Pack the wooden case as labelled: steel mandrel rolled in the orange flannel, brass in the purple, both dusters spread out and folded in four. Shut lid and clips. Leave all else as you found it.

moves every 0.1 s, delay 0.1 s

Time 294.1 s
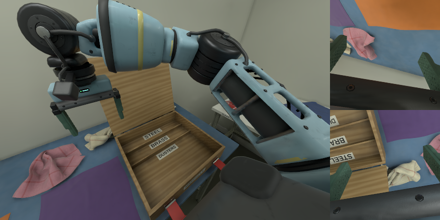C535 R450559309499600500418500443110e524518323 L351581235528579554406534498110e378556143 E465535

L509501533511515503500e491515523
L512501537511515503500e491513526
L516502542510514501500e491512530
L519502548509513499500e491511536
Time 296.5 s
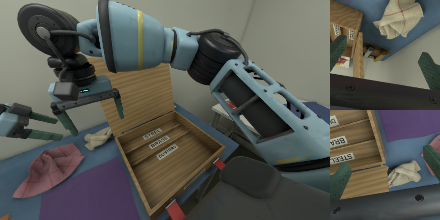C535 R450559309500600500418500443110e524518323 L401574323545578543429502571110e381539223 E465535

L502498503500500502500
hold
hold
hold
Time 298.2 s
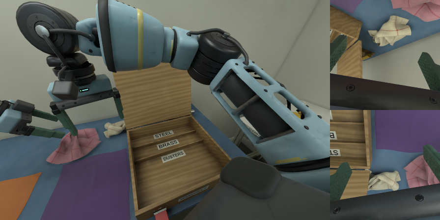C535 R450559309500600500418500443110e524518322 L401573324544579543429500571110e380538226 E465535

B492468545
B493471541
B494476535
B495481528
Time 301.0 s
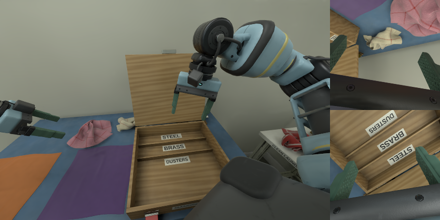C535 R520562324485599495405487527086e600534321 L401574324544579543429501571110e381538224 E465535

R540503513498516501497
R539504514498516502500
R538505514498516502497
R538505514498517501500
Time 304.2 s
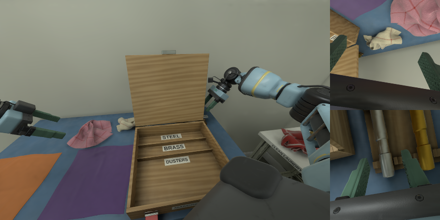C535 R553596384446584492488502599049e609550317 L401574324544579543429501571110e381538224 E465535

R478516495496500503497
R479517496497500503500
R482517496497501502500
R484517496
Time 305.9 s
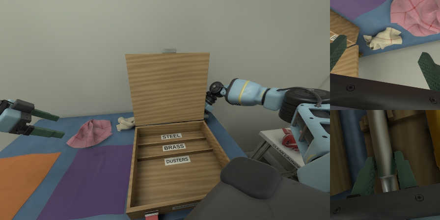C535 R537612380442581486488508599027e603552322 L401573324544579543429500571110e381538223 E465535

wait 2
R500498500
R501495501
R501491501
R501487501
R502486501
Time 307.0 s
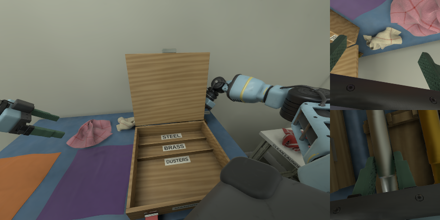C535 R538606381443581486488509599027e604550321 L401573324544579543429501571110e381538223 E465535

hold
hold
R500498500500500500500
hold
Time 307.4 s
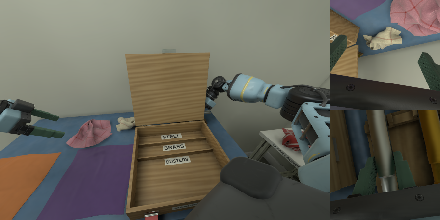C535 R538605381443581486488509599027e604550321 L401573324544579543429500571110e381538223 E465535

hold
R505498501
R510497502
R516496503
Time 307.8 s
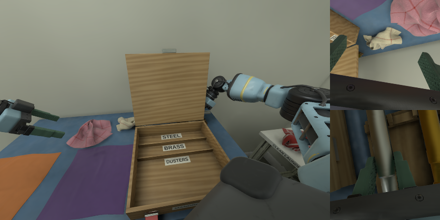C535 R539605381443581486488509599027e604550321 L401573324544579543429501571110e381538223 E465535

R520496504
R525495504500500501500
R528494503
R529493503
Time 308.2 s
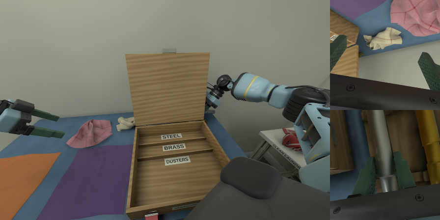C535 R549603383442580486488509599027e607551319 L401573324544579543429501571110e381538223 E465535

R529492504
R532491503
R535490501
R537488500
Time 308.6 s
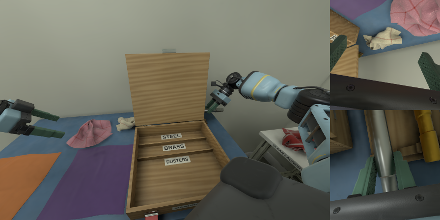C535 R560601385442580486488508599027e608551318 L401573324544579543429501571110e381538223 E465535

R536487499
R530487497
R523488494
R513489488
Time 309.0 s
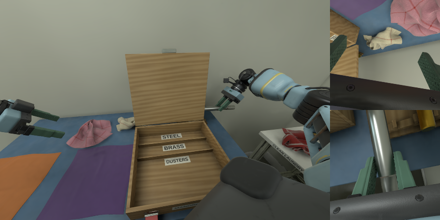C535 R575596384442580486488508599027e611550315 L401573324544579543429501571110e381538223 E465535

R506489482502500500500
R503489472503500501500
R504490464503500501500
R504490459502500501500
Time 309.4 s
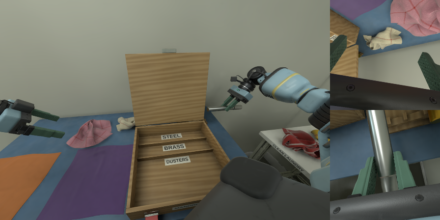C535 R579592376443581488488506599027e619552307 L401573324544579543429501571110e381538223 E465535

R504490457502500501500e524514461 Le499500500
R503491461502499502500e519515464
R500492467502498502500 L499500498499500501490
R492493472501496501500 L497502495498501503500
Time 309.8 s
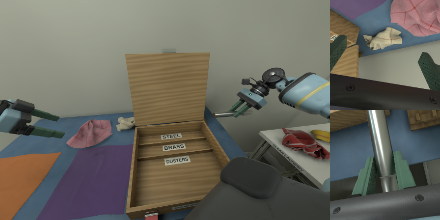C535 R581589359442581492488501599027e630557290 L401573324544579543429501571110e381538223 E465535

R484494474500495500500 L496504490497502504486
R473493475500494500500 L493504483496503504500
R464493475500494501500e500502499 L491505478496503504491
R456493475500494501500e498500505 L489507475496503505500
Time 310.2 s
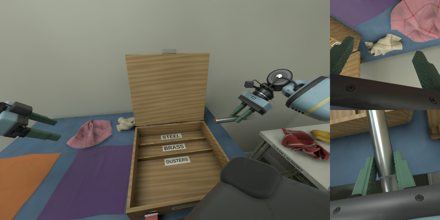C535 R572587346443581489480500598027e633559284 L399575318540583538432500573084e380537220 E465535

R452494477500493501500e496498510 L489507474496503505491
R451495481499493500500e492495519 L489508474496503504500
R451495485500494500500 L490506475497503504494
R453497489500494500500 L491507478497502504500
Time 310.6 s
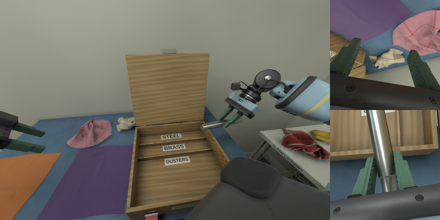C535 R554585338444581483472500596027e631558288 L395578309537587532434499575073e377536214 E465535

R456498492500494501500 L492504481497502504495
R457499494500495501500 L494504483496502504500
R458499495500495500500 L493504485497502503495e498495490
R458498495500495500500 L494504485497502503500
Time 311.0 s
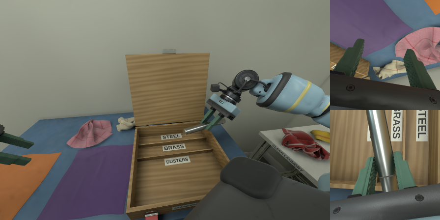C535 R532585333445581478463500593027e622552303 L391580299531591526437499578057e375535207 E465535

R458498495500495501500 L493504485497502503495
R457498495500495501500 L494504485498502503500
R457498496500495500500 L494504486498501503495
R457499496500495500500e466487528 L494504486497501503500e498500495
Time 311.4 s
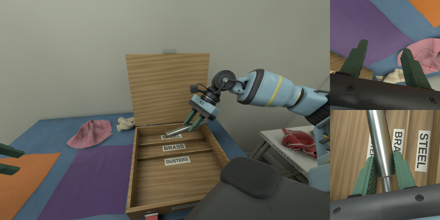C535 R516585331447581474456500590027e614549313 L389582294529593523439499579052e374534204 E465535

R457499497500495501500e465485525 L495503486497502503495e498500492
R457498497501495501500e461489524 L495503487498502503500e498499492
R457498497501495500500e460491523 L495503488498502503496e499498493
R459498497500495500500e462491519 L496502490498502502500
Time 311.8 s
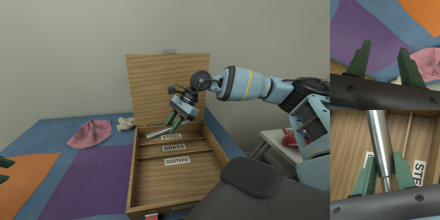C535 R498585329449581470449500586027e599544324 L386584288525595519441499581042e373534201 E465535

R464498499500496501500 L496502491498501502500
R472498500500497501500 L497502493498501502500
R480498500500498501500 L499501495
R490498500 L500500497499500501500
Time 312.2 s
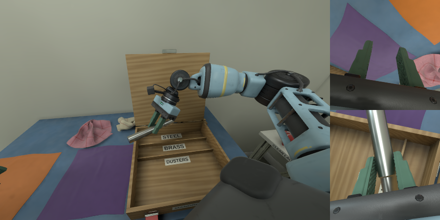C535 R481585329451581467444500583027e582541332 L385585284522596515443500582038e372534198 E465535

R498498500 L500500499500500501497
L500500500500500500500
hold
hold
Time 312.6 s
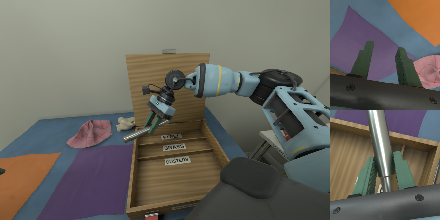C535 R479585328451581467443500582027e581541332 L384585283521597515443500582035e372534198 E465535

hold
B500501500
B500503499
B500505498
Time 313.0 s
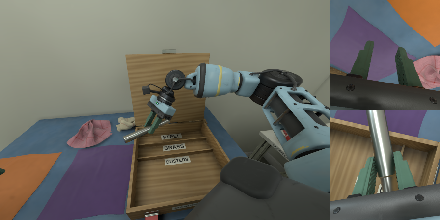C535 R479585328451581467443500582027e581541332 L384585283521597515443500582035e372534198 E465535

B501507496
B501509495
B501512494
B501515493
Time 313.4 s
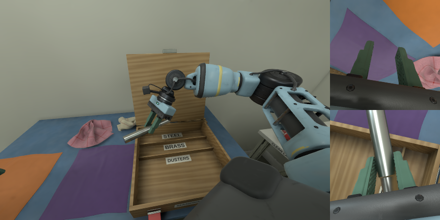C535 R479585328451581467443500582027e581541332 L384585283521597515443500582035e373534198 E465535

B501517492
B501519491
B501521490
R500499500500499500500 B501523489
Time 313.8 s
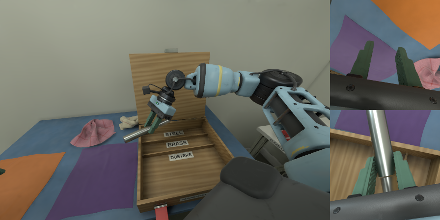C535 R479585328451581467443500582027e581541333 L384585283521597515443500582035e373534198 E465535

B502525488
R500498499500500500500 B502527487
B502529486
B502531485
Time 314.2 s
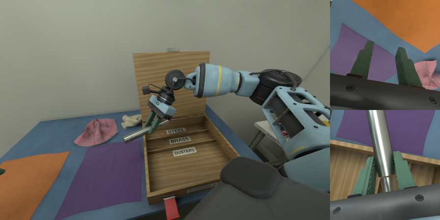C535 R479585328452581466443500582027e581541333 L384585283521597515443500582035e374534198 E465535

B502532485
B502533484
B503535483
B503536482
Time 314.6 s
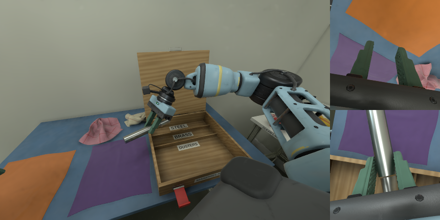C535 R479585328452581467443500582027e582541333 L384585283521597515443500582035e374534198 E465535

B503537482
B502538482
B502539482
B503539481
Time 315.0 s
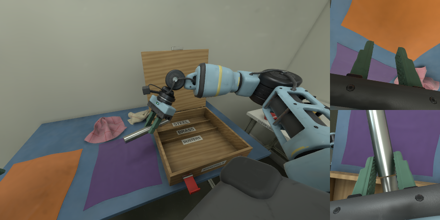C535 R479585328452581466443500582027e581541332 L384585283521597515443500582035e372534198 E465535

B503540481
B503540481
B503540481
B503540480
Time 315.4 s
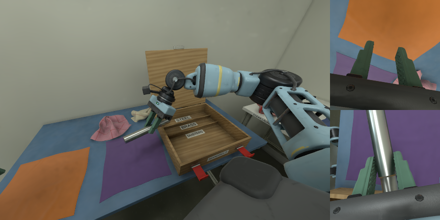C535 R479585328452581467443500582027e581541332 L384585283521597515443500582035e372534198 E465535

B503540480
B503540481
B503540481
B503539482
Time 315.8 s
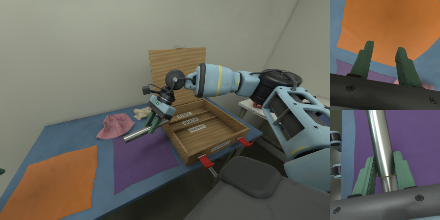C535 R479585328452581467443500582027e581541332 L384585283521597515443500582035e372534198 E465535

B503538482
B502537482
B502535482
B502534483
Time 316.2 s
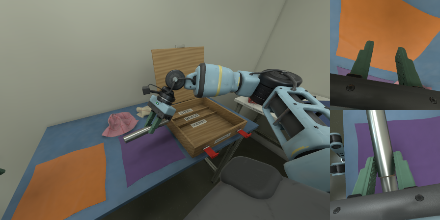C535 R480585328452581466443500582027e582541333 L384585283521597515443500582035e374534198 E465535

B503533484
B503532485
B502531486
B501529486
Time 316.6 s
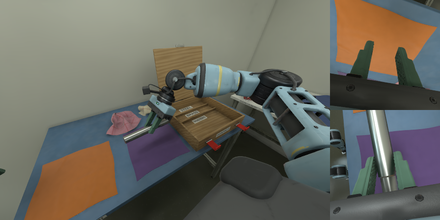C535 R480585328452581466443500582027e581541332 L384585283521597515443500582035e373534198 E465535

B502527487
L501499500 B502525488
R500499501 B501523489
B501521490
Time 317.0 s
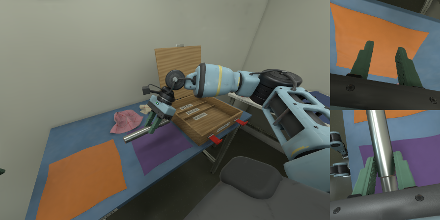C535 R480585328452581466443500582027e581541332 L384585283521597515443500582035e373534198 E465535

B501518491
B501516492
B501514493
B501512494
